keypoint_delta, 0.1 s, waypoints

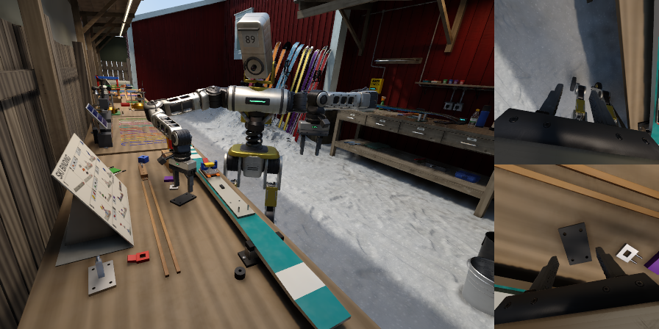R -238 452 888, 0 100 0, -83 0 56, 70. L 268 281 914, 0 100 0, -100 0 4, 50. Base. Camera 515, 2 36 93, 100 -6 0

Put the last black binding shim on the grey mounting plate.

R500524499499500501498499499
